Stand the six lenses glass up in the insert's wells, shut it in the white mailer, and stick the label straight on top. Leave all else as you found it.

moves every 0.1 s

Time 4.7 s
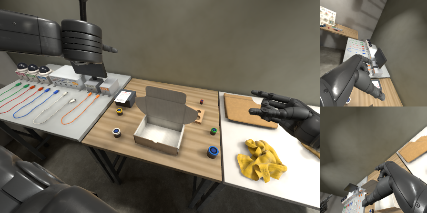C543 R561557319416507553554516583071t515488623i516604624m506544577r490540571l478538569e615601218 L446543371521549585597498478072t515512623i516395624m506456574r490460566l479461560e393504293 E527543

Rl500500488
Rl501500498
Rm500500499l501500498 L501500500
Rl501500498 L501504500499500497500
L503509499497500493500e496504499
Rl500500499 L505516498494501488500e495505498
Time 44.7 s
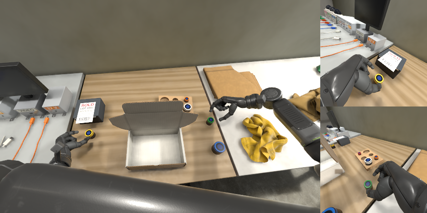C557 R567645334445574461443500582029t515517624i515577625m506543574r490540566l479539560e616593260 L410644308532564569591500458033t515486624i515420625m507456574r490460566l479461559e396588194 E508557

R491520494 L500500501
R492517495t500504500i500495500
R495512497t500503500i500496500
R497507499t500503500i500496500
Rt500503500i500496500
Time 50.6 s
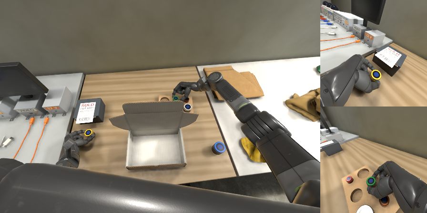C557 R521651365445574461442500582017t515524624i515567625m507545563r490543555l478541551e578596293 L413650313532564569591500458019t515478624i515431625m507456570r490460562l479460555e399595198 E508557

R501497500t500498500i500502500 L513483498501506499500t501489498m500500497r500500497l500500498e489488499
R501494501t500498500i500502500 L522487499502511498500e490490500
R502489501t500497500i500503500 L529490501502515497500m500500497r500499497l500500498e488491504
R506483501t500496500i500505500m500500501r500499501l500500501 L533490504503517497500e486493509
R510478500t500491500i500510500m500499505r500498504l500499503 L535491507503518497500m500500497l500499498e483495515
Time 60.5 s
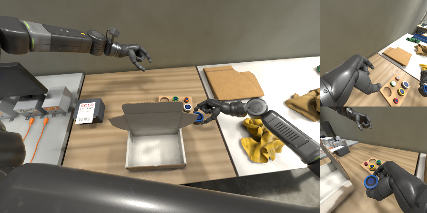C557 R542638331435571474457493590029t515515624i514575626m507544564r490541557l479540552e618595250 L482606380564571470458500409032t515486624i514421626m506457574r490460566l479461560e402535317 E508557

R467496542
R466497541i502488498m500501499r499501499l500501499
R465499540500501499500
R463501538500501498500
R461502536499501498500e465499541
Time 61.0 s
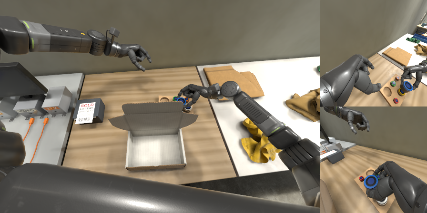C557 R523638352436572474457495590030t515515624i515575626m507545562r490542556l478541551e602600271 L482606380564571470458500409032t515486624i514421626m506457574r490460566l479461560e402535317 E508557

R459504533499501497500
R461505527499501497500
R464506520499501497500
R474509513499501497500
R486513506
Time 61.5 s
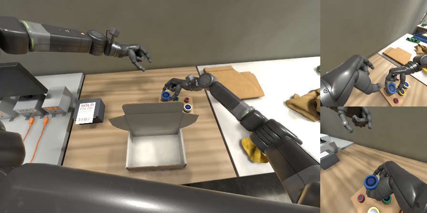C557 R506642363439574472457500591030t515515624i515575626m507545562r490542556l478541551e585599286 L482606380564571470458500409032t515486624i514421626m506457574r490460566l479461560e402535316 E508557

R496512501
hold
hold
R501498499500500500500
hold
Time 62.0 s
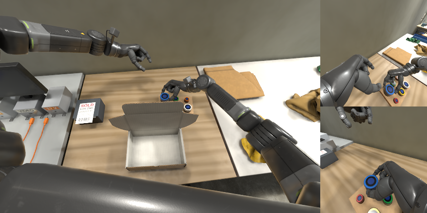C557 R505645363439574472458499591030t515515624i515575626m507545562r490542556l478541551e582600287 L482606380564571470458500409032t515486624i514421626m506457574r490460566l479461560e402535316 E508557

R501499499
R502500499
R502503500
R501505500
R501507499
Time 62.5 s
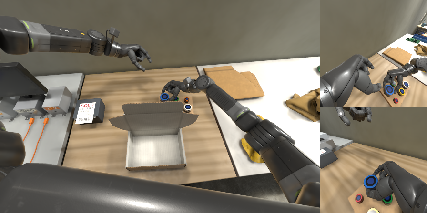C557 R506647364439574472458499591030t516515624i515575626m507545562r490542556l478541551e581601287 L482606380564571470458500409032t515486624i514421626m506457574r490460566l479461560e402535316 E508557

R501508498
R502510499
hold
hold
Rt498511498r500501500
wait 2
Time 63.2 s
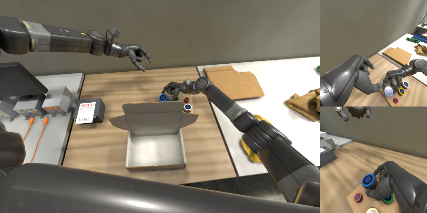C557 R506649364439574472458499591029t517516624i516574626m507545562r490543556l478542551e580602287 L482606380564571470458500409032t515486624i514421626m506457574r490460566l479461560e402535317 E508557

R507503492500497500500
R513505486500493499500
R520505479500490499500t498508499
R523502474500487500500i501485497
R525500472500486500500t499504500i501484497
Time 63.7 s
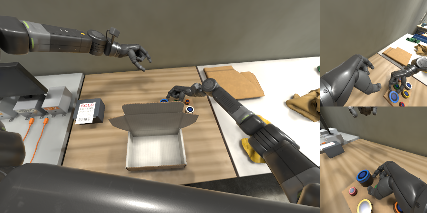C557 R514650356444575464445499583016t515525623i516568624m507545562r490543556l478541551e584602284 L482606380564571470458500409032t515486624i514421626m506457574r490460566l479461560e402535316 E508557

R523500472499485500500t501502500i501494499m500499501r500500501l500500501
R521500475499486500500t501503500i500497500m500499503r500499502l501500502
R515501483499491500500t500500501i500497500
R507500492500496500500t500499501i500494499m500500501
Rt500500501i501493499r500500499l500500499
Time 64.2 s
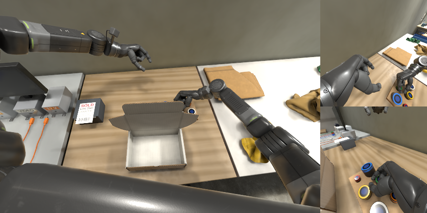C557 R521651348451574455432499573000t516537621i516559623m507544565r490542558l479541553e589602281 L482606380564571470458500409032t515486624i514421626m506457574r490460566l479461560e402535316 E508557

Rt500501500i501493499m500501499r500501498
R501499499m500501499
Rt499501500i500495499m500501499
Rt499502500i500496499m500500499
Rt500502500
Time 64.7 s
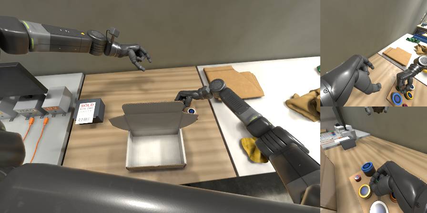C557 R521651348451574455432500573000t516539621i517552622m507545563r490543556l478541551e589602282 L482606380564571470458500409032t515486624i514421626m506457574r490460566l479461560e402535316 E508557

Rt500502500i500497499
Rt500496502i500503502m500500499r500501499l500501499
Rt499493503i498508503m500499506r500498505l501498504
Rt499498503i499503503m500499512r500497510l501497508
Rt499500502i499500501
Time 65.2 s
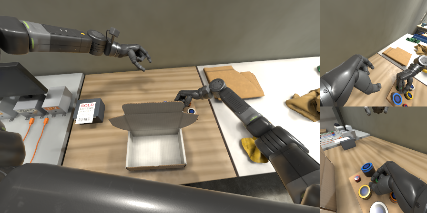C557 R521650348451574455432499573000t516538623i516557625m507544568r490541561l479539555e589602282 L482606380564571470458500409032t515486624i514421626m506457574r490460566l479461560e402535316 E508557

Rt499501501i500496500
Rt500504500i501494499
hold
Rt501502499i501497499m500500499
Rt501504499i501495499m500500497r500500498l500501499
R500495499t500502499i500498499
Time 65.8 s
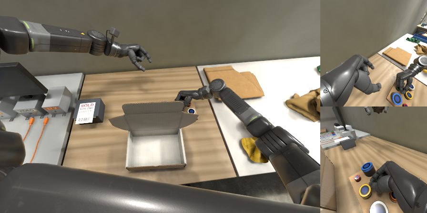C557 R521651348451574455432500573000t515541624i517553625m507544574r490540566l479539559e588602282 L482606380564571470458500409032t515486624i514421626m506457574r490460566l479461560e402535316 E508557

R500487499t500489501i499511501m500500499r500500499
R499480499t500475501i498526501m500500502r500500501l500500501
R498478500t500470500i498530500
R495480500501499499500t500474499i499522499
R490486500503498496500t500487499r500500501
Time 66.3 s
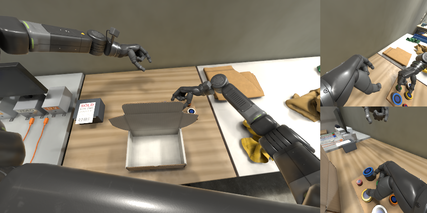C557 R519642348451575455432500573035t515513625i515581626m507544574r490540566l478539559e591599282 L482606380564571470458500409032t515486624i514421626m506457574r490460566l479461560e402535317 E508557

R487491500504498493500t500496500
R484495501504497491500
R484497501504497491500
R483498502504497492500
R484499501504498492500
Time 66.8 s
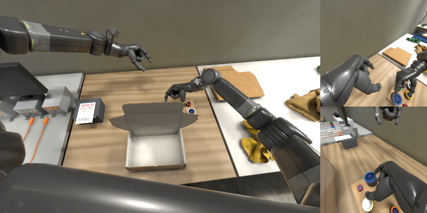C557 R512641349465584458429505570040t515509625i515584625m507544574r490540566l478539559e588596287 L482606380564571470458500409032t515486624i514421626m506457574r490460566l479461560e402535316 E508557

R483498501504497493500
R485498501504497493500
R486498501503498493500
R490499500502499495500
hold
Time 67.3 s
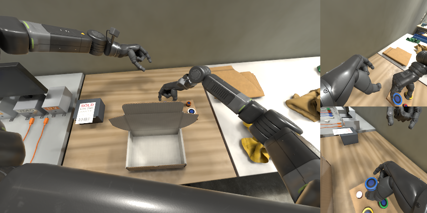C557 R505641350477590462427510567040t515509625i515584625m507544574r490540566l478539559e583594292 L482606380564571470458500409032t515486624i514421626m506457574r490460566l479461560e402535316 E508557

R500499499501500499500
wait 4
R501499499
hold
hold
R502504499499499500500t500502500i500498500
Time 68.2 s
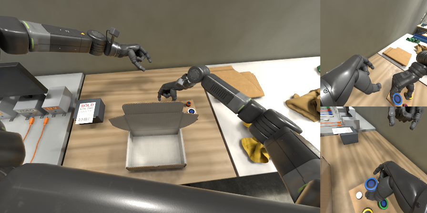C557 R505641350478590463427510567040t515509625i515584625m507544574r490540566l478539559e583593292 L482606380564571470458500409032t515486624i514421626m506457574r490460566l479461560e402535316 E508557

R502510498t501508500i501492500m500500499r500500498l501500499
R501512498t500503500i500497500m499500500r500500499l501500500
R501511499t500499500i500501500r500500501
R501510500r500500501l500500501
R501509500t500498500
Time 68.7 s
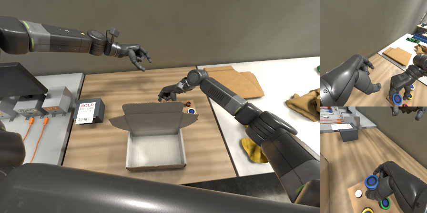C557 R505647350478590461426511567037t515511625i515582625m506544574r490540566l479539559e581595291 L482606380564571470458500409032t515486624i514421626m506457574r490460566l479461560e402535316 E508557

R501506499
hold
R501499499
Rt500503500i500497500
Rt500505500i500495500
R501499499
Rt500504500i500495500
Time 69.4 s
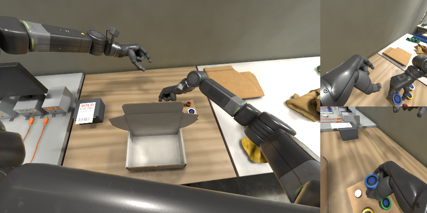C557 R505648350478590462426511567031t515515625i515579625m506544574r490540566l479539560e580596291 L482606380564571470458500409032t515486624i514421626m506457574r490460566l479461560e402535316 E508557

Rt500503500i500495500
Rt500504500i500500499
Rt500502500i500497500
Rt501508499i501490499m501500498r500500498l500500498
Rt501514498i502483498m501500497r500500497
Rt501516497i502481497l501500497
Rt501518496i502480496m500500497r500500497
Rm500500497r500500497l501501498
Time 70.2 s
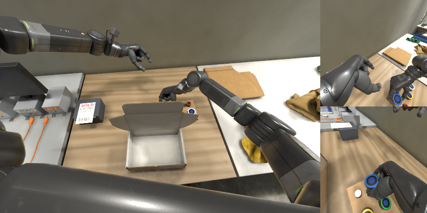C557 R505648350478590462426511567028t515518624i515576625m507544570r490540563l479539557e580596291 L482606380564571470458500409032t515486624i514421626m506457574r490460566l479461560e402535316 E508557

Ri502481496m500500497r500500497l500500498
R501499499m500500497r500500497l500500498
hold
Rm500500497r500501497l500501498
hold
Rm500500497l500501498
R500496499e502496502
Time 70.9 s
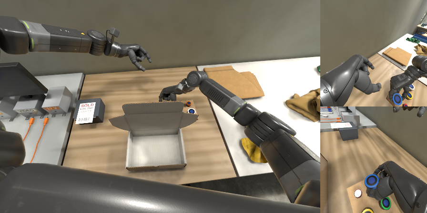C557 R505648350478590462426511567028t515518624i515576625m507544565r490541558l479541553e580596291 L482606380564571470458500409032t515486624i514421626m506457574r490460566l479461560e402535316 E508557

R499490498m500501498r499501499l500501498
R500486499500500501500
R501488500499500503500
R504492501497501507500r500501499
R505496501495500511500
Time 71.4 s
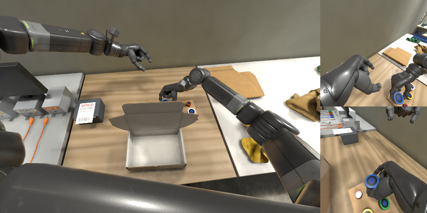C557 R505644351474588460426509567028t515518624i515576625m507545563r490542557l478542551e582595291 L482605380564571470458500409032t515486624i514421626m506457574r490460566l479461560e402535316 E508557

R506498502493500513500
R506499502493500513500
R506499502494500512500
R505500501495500509500
R503499500497500506500
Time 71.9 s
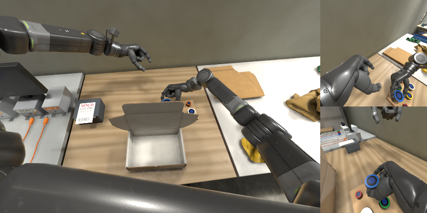C557 R507644352456575450425500566028t515517624i515576625m507545563r490542556l478542551e579598290 L482605380564571470458500409032t515486624i514421626m506457574r490460566l479461560e402535316 E508557

hold
hold
hold
R501501499499500501500
R501503499498500502500
R501505499t503518497r500501499
